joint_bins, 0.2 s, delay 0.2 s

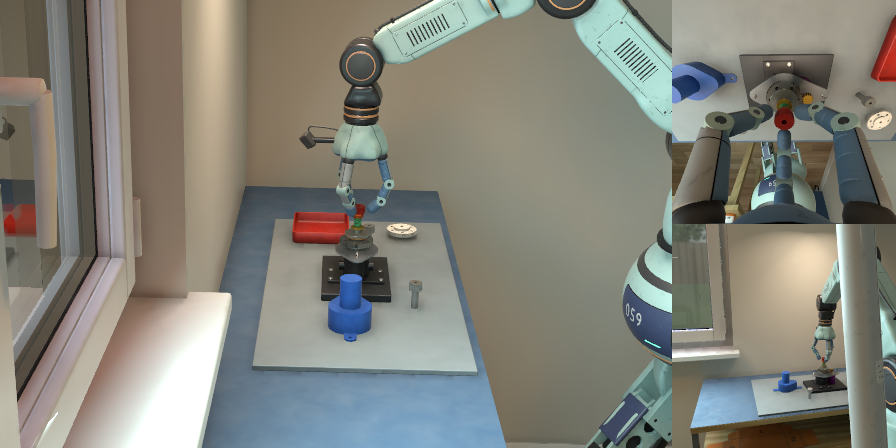R joints 24 30 82 4 60 114, 499 -228 156, -1 0 -100, -77 -64 0, 29, tips 0 -23 146, 20 11 146, -20 12 146. Torso joints 241. Base. Camera 1174 1484 781, -33 -88 -34, -94 34 3

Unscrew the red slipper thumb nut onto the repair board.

128 129 127 129 129 204 35 128 128 128 128 128 128 129 128 128 128 128 128 128
